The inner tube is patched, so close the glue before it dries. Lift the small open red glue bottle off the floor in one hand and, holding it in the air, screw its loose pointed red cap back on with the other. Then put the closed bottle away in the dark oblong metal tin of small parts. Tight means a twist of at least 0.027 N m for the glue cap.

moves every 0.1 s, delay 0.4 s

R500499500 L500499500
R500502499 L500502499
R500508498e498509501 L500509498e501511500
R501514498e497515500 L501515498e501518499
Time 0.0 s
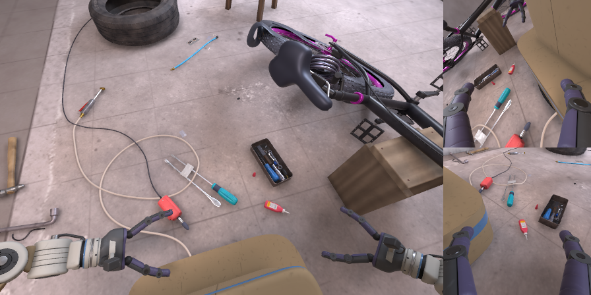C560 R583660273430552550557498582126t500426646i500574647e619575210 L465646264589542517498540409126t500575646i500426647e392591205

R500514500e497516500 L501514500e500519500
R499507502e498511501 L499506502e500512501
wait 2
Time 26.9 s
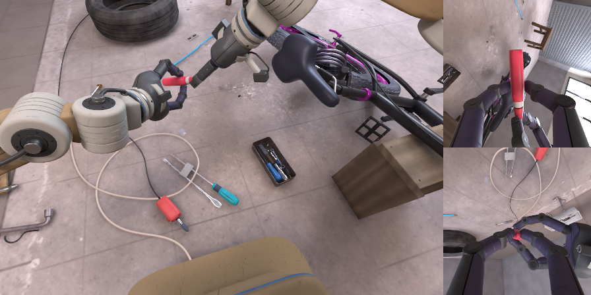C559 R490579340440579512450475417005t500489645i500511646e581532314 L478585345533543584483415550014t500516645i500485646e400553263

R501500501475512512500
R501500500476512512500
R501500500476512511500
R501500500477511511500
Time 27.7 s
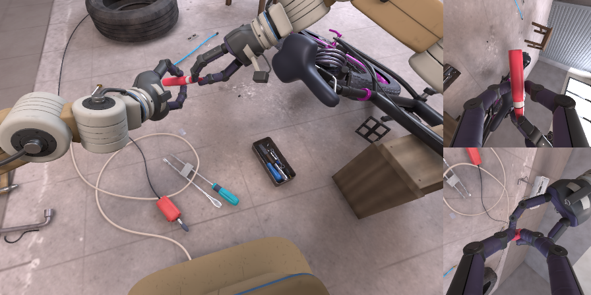C559 R490579341418556489448419473004t500490645i500511646e588546312 L478585345533543584483415550014t500516645i500485646e400553263

R500498499500500500500t500497500i500503500
Rt500495500i500505500
Rt500493500i500507500
Rt500495500i500505500
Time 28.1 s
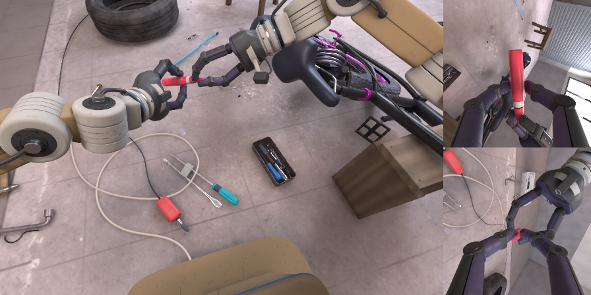C559 R490579341414550488452414484007t500488645i500512647e589549310 L478585345533543584483415550014t500516645i500485646e400553263

hold
R500498499501499500500
R499499498508496501500t500500501
R499499498518493502500
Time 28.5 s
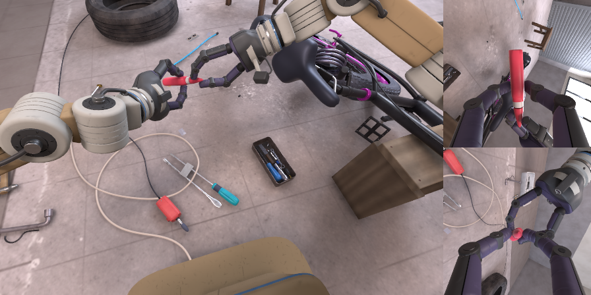C559 R490579341414550488452414484020t500482645i500518646e589549311 L478585345533543584483415550014t500516645i500485646e400553263

R500499499529489503500
R500499498536485504500
R499499498539483504500
R499499498540483503500
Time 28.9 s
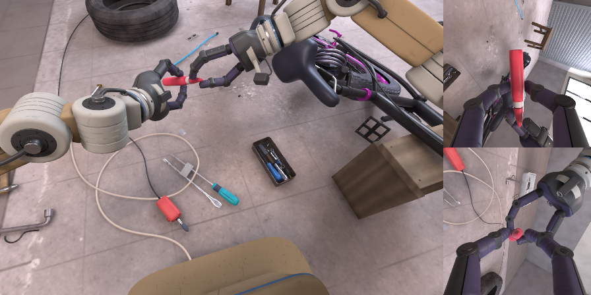C559 R490579341414550490454416470021t500481646i500519647e590549310 L478585345533543584483415550014t500516645i500485646e400553263

R499499499540484502500
R499499499540484501500
R500499499540484500500e508496498
R500499498541484500500
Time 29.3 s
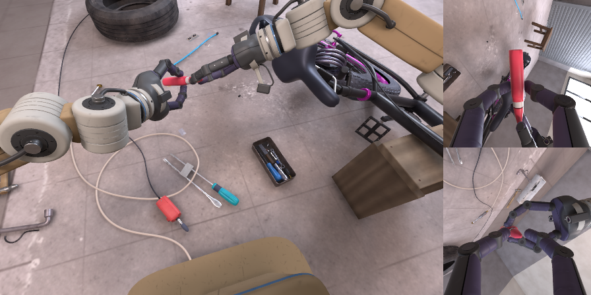C559 R490579341413550498474453416021t500481646i500519647e594549309 L478585345533543584483415550014t500516645i500485646e400553263

R499498499541485499500
R499499499540485497500
R499499499540485496500
R499499498541484495500
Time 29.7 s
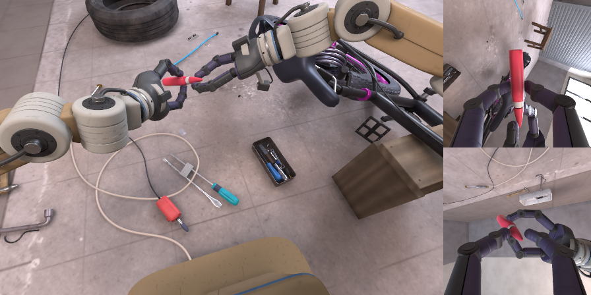C559 R490580341413548506495503400021t500481646i500519647e598548308 L478585345533543584483415550014t500516645i500485646e400553263

R499499498541485495500
R499499499540486494500
R499499499540485493500e502496500
R499498499540485492500
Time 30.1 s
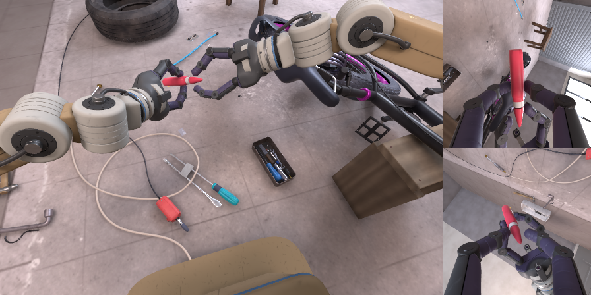C559 R489580341413547515518559421021t500481646i500519647e601547307 L478585345533543584483415550014t500516645i500485646e400553263

R499499499541486491500
R499500499540486490500
R499499499540486489500
R499499498540487488500
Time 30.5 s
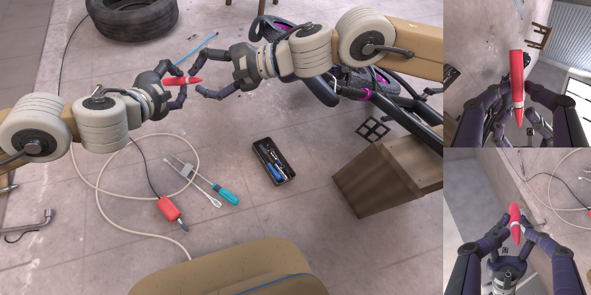C559 R489580341413544523539588474021t500481646i500519647e602546307 L478585345533543584483415550014t500516645i500485646e400553263

R499499498540487487500
R499499499538487487500
R499499499531490489500e499499501
R499499499522493492500t500506500i500495500
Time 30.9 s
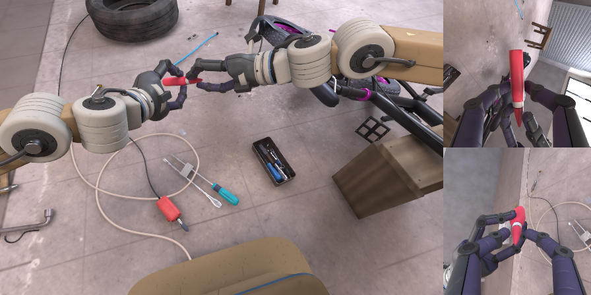C559 R488580341415542532552578535021t500481646i500519647e603545306 L478585345533543584483415550014t500516645i500485646e400553263

R500498499513496496500
Rt500506500i500495500
Rt500506500i500495500
R500499499500500500500t500501499i500495500
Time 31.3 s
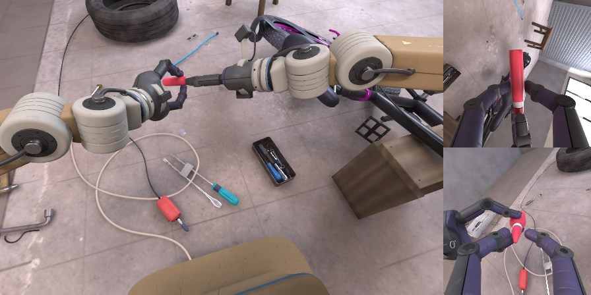C559 R488580341417540538554543572019t500483646i500518647e602545307 L478585345533543584483415550014t500516645i500485646e400553263

Rt500504498i500495498
Rt500507497i500491496
Rt500511496i500488494
Rt500510496
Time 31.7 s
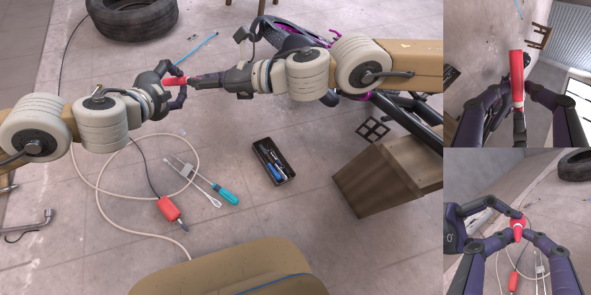C559 R488580341416539538553540575010t500488647i500514647e603545307 L478585345533543584483415550014t500516645i500485646e400553263

Ri500487495
hold
hold
R500498500489505505500t500514494i500481491
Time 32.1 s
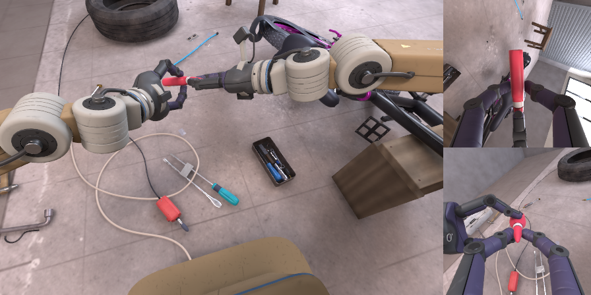C559 R488581341416539538553540575007t500489646i500513646e603545307 L478585345533543584483415550014t500516645i500485646e400553263

R499498500476511511500t500517492i500476488
R500499500465517516500t500517491i500475487
R500498500458520519500
R500498500454522520500e498506500
R500498500454522521500
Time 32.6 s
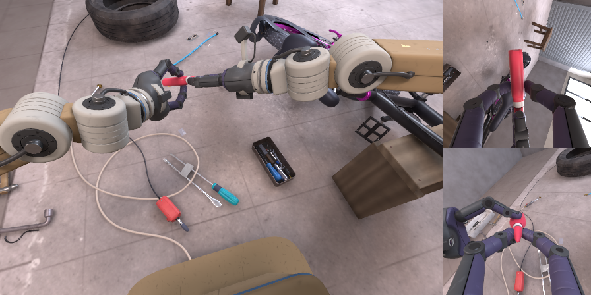C559 R488580341416539538555556562007t500489646i500513646e603546306 L478585345533543584483415550014t500516645i500485646e400553263

R500499499454522521500 L500498499
R500498499453522521500
R500499499453522521500
R500499500454522521500e498507498
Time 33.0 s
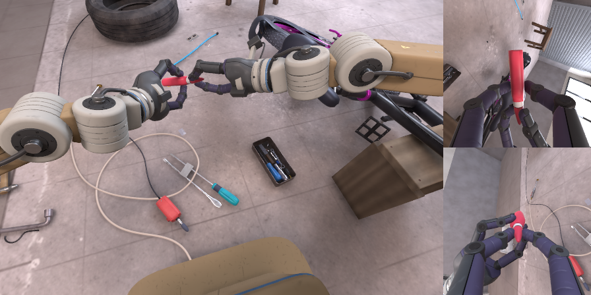C559 R488580341417540538541591495006t500490646i500513646e603549306 L478585345533543584483415550014t500516645i500485646e400554263

R500499500454522521500
R500499499453523522500
R500500499454522521500
R500499499454522521500
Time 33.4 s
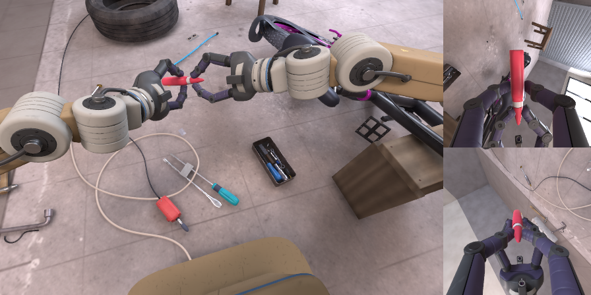C559 R488580342416539538494563422006t500490646i500513646e602553304 L478584345533543584483415550014t500516645i500485646e400553263

R500499499454522521500
R500499499453522521500e497507498
R500499499454522521500
R499499499454522521500
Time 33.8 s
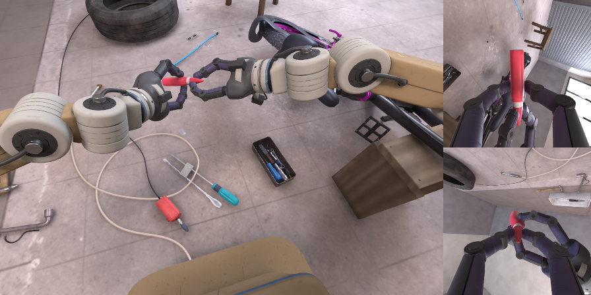C559 R488581342417539539455492411006t500490645i500513646e602557303 L478585345533543584483415550014t500516645i500485646e400553263

R499499499453522521500
R500499499454522521500
R500499499453522522500
R500498499454522522500e496508498
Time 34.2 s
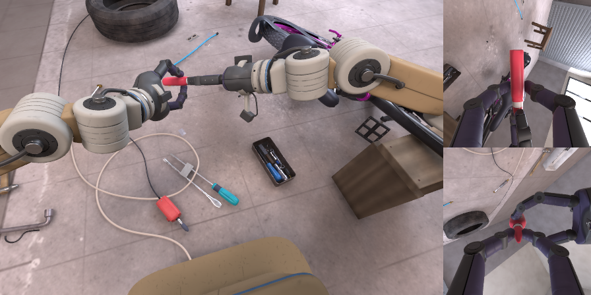C559 R488581341417540539445433450006t500490645i500513646e601561302 L478585345533543584483415550014t500516645i500485646e400554263

R500498499454522521500
R499498499454522521500
R499498499463518517500
R500499499473513513500
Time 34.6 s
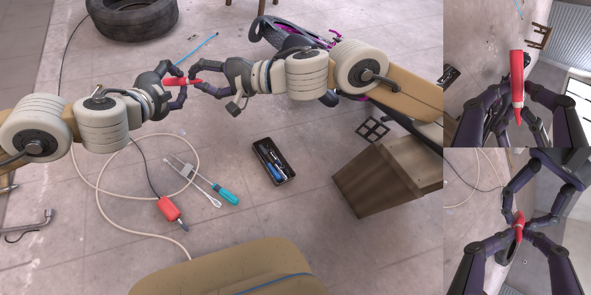C559 R488581341416539538468408524006t500490645i500513646e600565300 L478585345533543584483415550014t500516645i500485646e400554264

R500498499476511511500t500513494i500478489
R499498499476511511500t500511496i500481492
R499498499477511510500i500481491
R500498499479510509500t500509496i500485493
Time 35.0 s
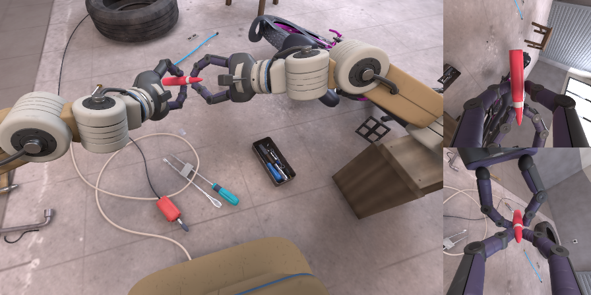C559 R488581341416539538506437577006t500490645i500513646e598569299 L478584345533543584483415550014t500516645i500485646e400553263

R500498499487506506500t500508497i500489496
hold
hold
hold
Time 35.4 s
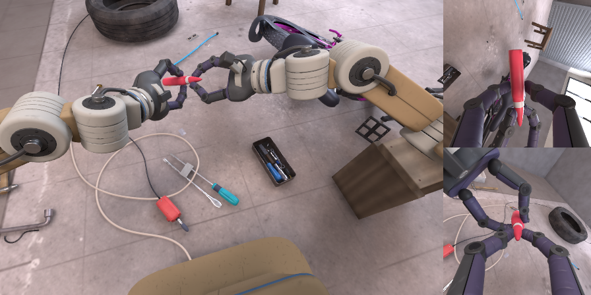C559 R488581341417540538524464590006t500489646i500512646e596571298 L478584345533543584483415550014t500516645i500486646e400553263

hold
R499498499495503502500
R499498499490505505500
R499499499489505505500
R500499500490505505500
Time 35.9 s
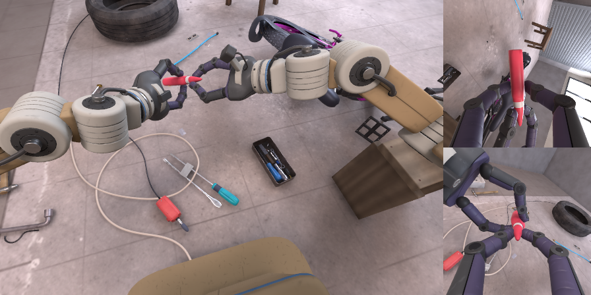C559 R488581341416540538526468591007t500489646i500512646e596571298 L478584345533543584483415550014t500516645i500486646e400553263

R500498500493504503500
Rt500509496i500487494
Rt500510495i500485493
Rt500512494i500483492 Lt500485494i500521491
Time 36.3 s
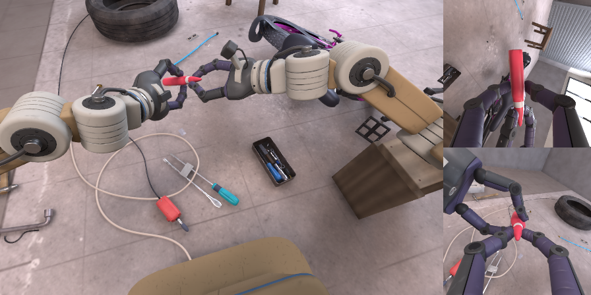C559 R488581341417540538534482592007t500489646i500512646e596572297 L478585345533543584483415550014t500516645i500486646e400553263

Rt500510496i500486494
Rt500503499i500495498
Rt500499500i500501500
Rt500497500i500503500
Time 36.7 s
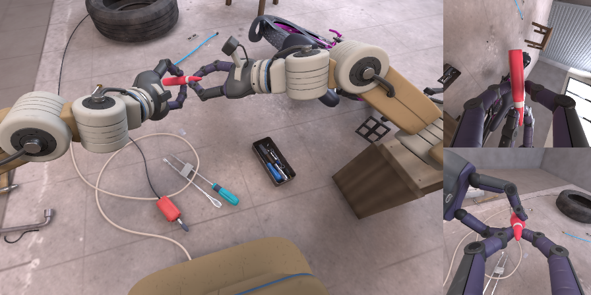C559 R488580341417540539536487592006t500489646i500512646e595572297 L478584345533543584483415550014t500516645i500486646e400553263

Rt500495500i500505500
Rt500493500i500506500
Rt500495500i500504501
Rt500498500i500501501
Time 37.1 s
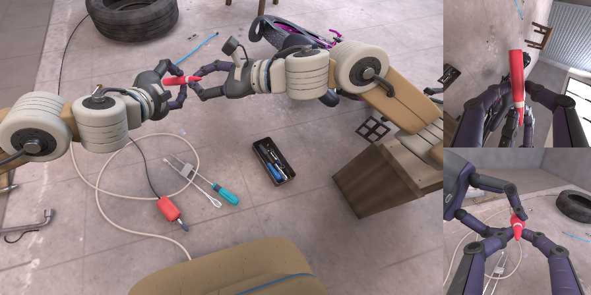C559 R488580341417540539536487592009t500487646i500513646e595572297 L478584345533543584483415550014t500516646i500486646e400553263

hold
hold
hold
R504497497t500495500i500505500
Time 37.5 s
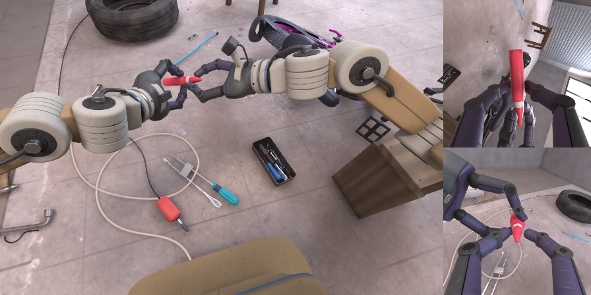C559 R488580341417540539537487592021t500481646i500518647e595572297 L478584345533543584483415550014t500516646i500486646e400553263

R509495495501499499500t500488500i500512500
R513493493508496497500e514492499
R515491491516492493500
R514493491526488488500 L500498499498499498500
R510495493534484484500 L500498499495497493500
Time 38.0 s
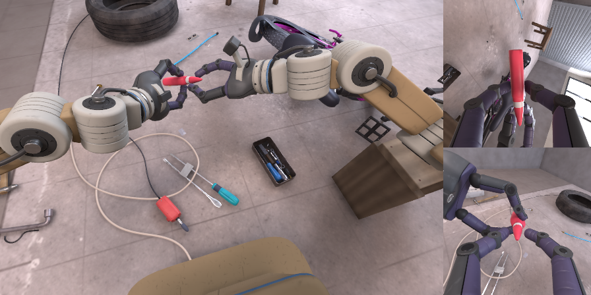C559 R490580340417540539536486592030t500476647i500522647e597572297 L478584345533543584483415550014t500516646i500486646e400553263

R509496493539481481500 L500498500489493484500
R509496493540481480500 L499498500483489475500
R508496493541481480500 L500498500477486468500
R507497493541481480500 L499498500474484464500
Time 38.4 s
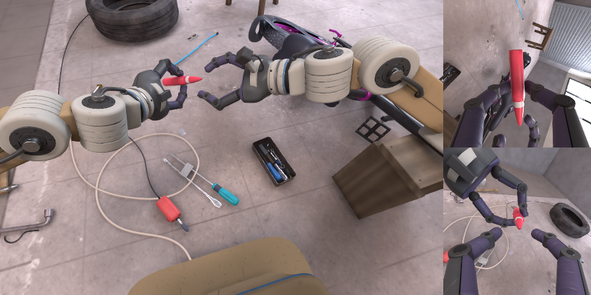C559 R495577337417540539515449585044t500469646i500530647e604567296 L478584345533544583478418552014t500516646i500486646e400554263

R505499494540480481500 L499498500473483463500
R503501495540480480500 L499498500473483463500
R501503497539481480500 L499498500473484463500
R500503497540480480500 L498498500473483462500
